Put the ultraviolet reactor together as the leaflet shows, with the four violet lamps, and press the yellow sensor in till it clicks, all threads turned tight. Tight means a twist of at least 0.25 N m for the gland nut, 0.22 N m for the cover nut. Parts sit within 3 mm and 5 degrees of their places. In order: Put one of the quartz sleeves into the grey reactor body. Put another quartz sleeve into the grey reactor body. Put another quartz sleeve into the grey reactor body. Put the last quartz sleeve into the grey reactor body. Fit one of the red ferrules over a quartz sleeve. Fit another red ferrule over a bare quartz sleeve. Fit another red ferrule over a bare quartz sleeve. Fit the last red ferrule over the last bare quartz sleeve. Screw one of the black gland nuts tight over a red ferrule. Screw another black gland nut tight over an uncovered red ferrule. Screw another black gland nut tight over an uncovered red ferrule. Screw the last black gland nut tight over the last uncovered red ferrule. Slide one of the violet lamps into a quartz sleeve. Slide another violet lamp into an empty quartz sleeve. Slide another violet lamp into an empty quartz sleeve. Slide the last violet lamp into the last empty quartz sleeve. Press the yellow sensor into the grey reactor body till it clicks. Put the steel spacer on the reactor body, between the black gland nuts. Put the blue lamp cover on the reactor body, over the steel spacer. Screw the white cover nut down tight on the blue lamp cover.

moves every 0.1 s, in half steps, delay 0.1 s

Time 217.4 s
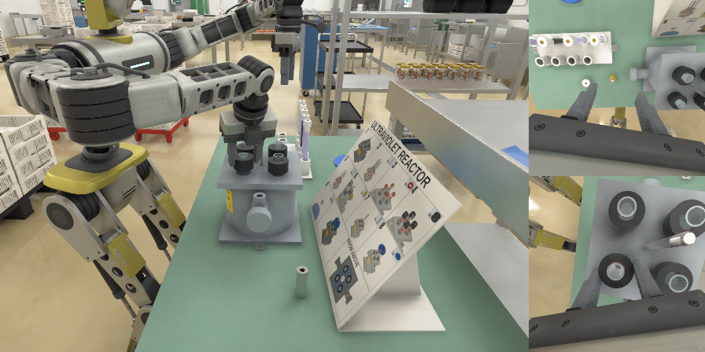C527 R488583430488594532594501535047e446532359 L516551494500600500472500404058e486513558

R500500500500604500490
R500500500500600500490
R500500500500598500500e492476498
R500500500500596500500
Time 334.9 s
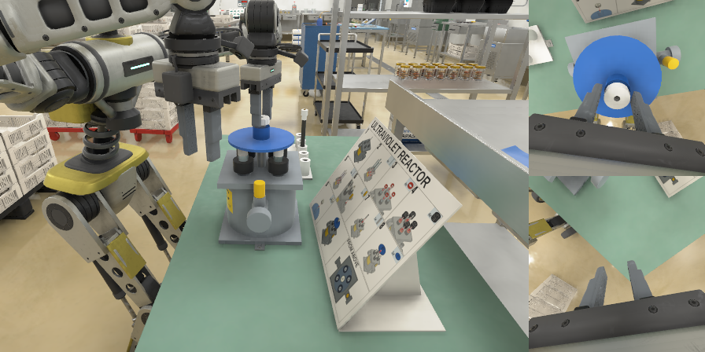C527 R477551365500600500585500448032e410512344 L498563440500600500458500409045e499522510

L500500500498384499500
L500500500500384500500
L499500502500384500500
L498500499500384500500
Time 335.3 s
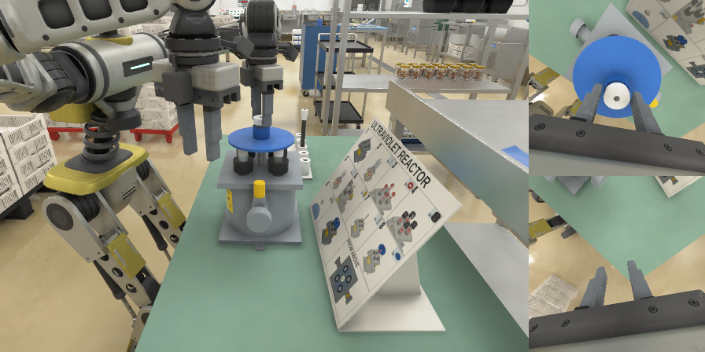C527 R477551365500600500585500448032e410512344 L498563440500600500553500415045e499520511

L500500500500384500500
L500500500500384500500e495480503
L500500500498384499500
L500498500498384499500
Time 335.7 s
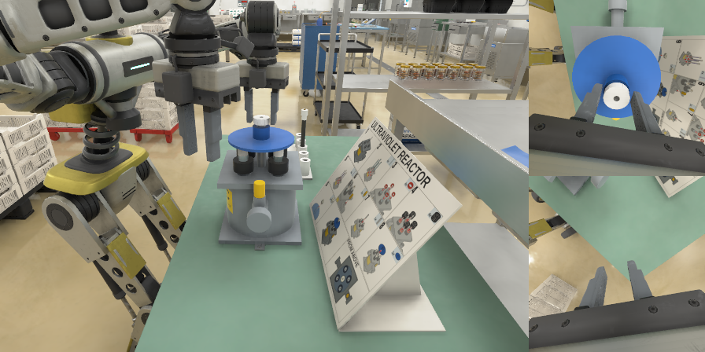C527 R477551365500600500585500448032e410512344 L498563440500600500599500487045e498516511

L500500500500384500500
L498500499500384500500
L498500499500384500500
L500500500500384500500
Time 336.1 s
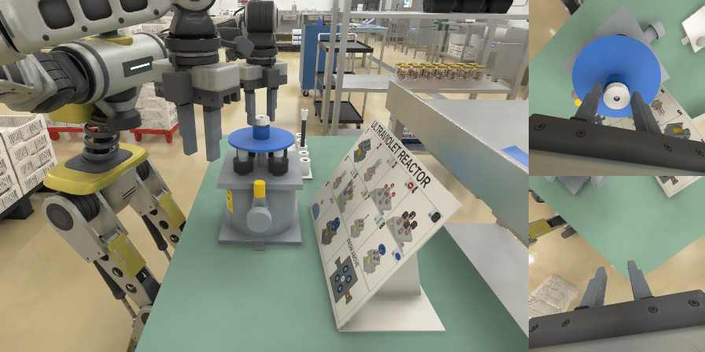C527 R477551365500600500585500448032e410512344 L498563440500600500572500569045e497513512

L500500500500384500500
L501500498500384500500
L501500498500384500500e490474499
L500500500500384500500
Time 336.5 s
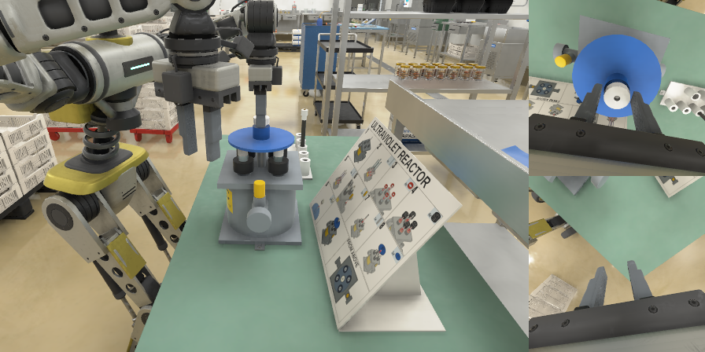C527 R477551365500600500585500448032e410512344 L498563440500600500492500600045e496509512

L500498500500384500500
L500500500500392500500
L500500500500434500500
L500500500500478500500
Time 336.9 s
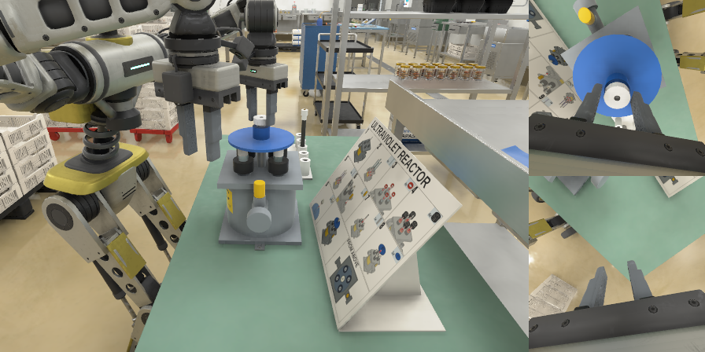C527 R477551365500600500585500448032e410512344 L498563440500600500422500563045e494504511

hold
hold
L500500500500548500460
L500500500500598500460
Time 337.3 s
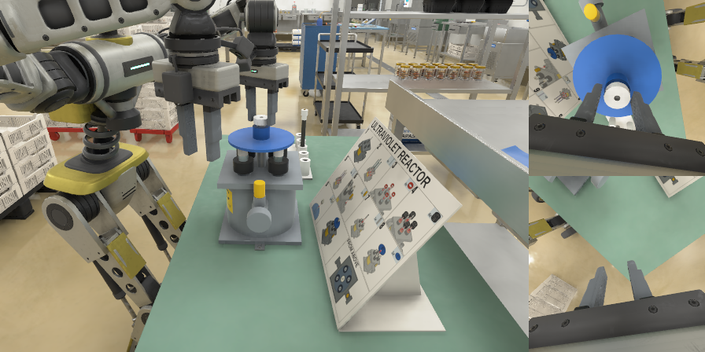C527 R477551365500600500585500448032e410512344 L498563440500600500423500564043e494503511

L500502500500614500465
L500502500500614500500
L500502500500614500500
L500502500500614500500
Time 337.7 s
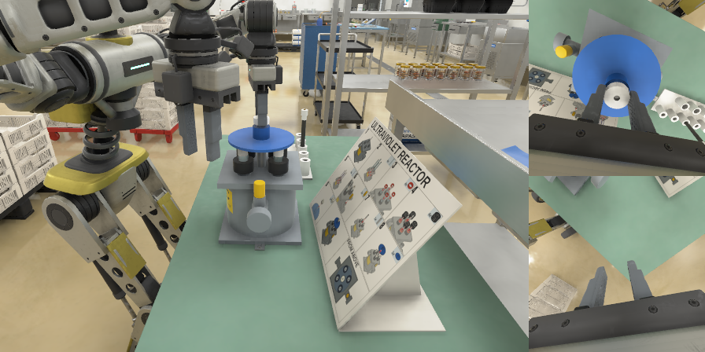C527 R477551365500600500585500448032e410512344 L498563440500600500498500600034e496508512

L500502500500614500500
L500500500500616500500
L500500500502616501500e504514499
L500500500502614501500
